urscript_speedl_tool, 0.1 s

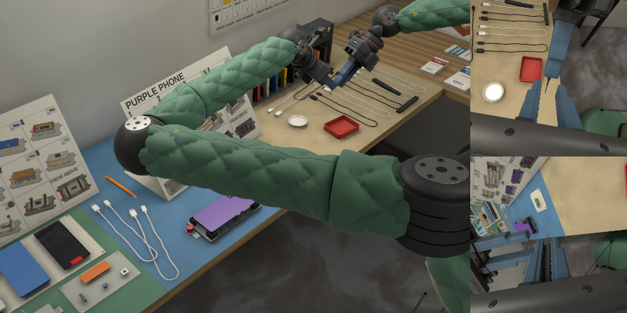R 299 759 1261, -60 72 -35, 62 69 36, 9. L 262 749 1240, 60 73 34, 49 1 -87, 22. Base. Camera 994, 0 64 77, 100 0 0

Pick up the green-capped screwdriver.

speedl(in_tool([0.000, -0.010, 0.008, -0.03, -0.01, 0.01]), a=5) # right
rq_move(254) # right
speedl(in_tool([-0.008, 0.000, -0.009, 0.00, 0.00, 0.00]), a=5) # left
rq_move(205) # left
set_base([0.017, 0.057, 0.50])
